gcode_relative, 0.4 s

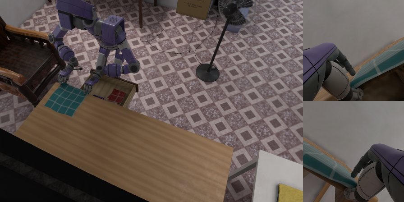R 477 -134 802, 75 1 -66, 66 0 75, 14, tips 16 26 124, 16 67 124, 7 44 72, -10 40 64. L 470 93 802, 75 0 -66, -66 1 -75, 19, tips 15 -23 124, 15 -70 125, 7 -44 74, -10 -40 66. Base. Camera 1109 913 2184, -48 -19 -86, -39 92 1

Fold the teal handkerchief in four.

T1 G91 G1 X-4.1 Y-0.2 Z2.8 A-0.5 B-1.4 C0.0 S3.8
T1 M100 (thumb) -0.3 5.8 -1.2
T1 M100 (index) -0.3 -4.5 -1.1
T1 M100 (middle) 0.1 0.1 -4.8
T1 M100 (ring) 0.0 1.5 -3.3
T2 G91 G1 X-4.2 Y0.8 Z3.7 A0.0 B-0.9 C0.0 S12.6
T2 M100 (thumb) 0.2 -3.3 0.3
T2 M100 (index) 0.1 2.0 0.5
T2 M100 (middle) -0.9 0.1 0.4
T2 M100 (ring) 0.0 -0.6 0.2
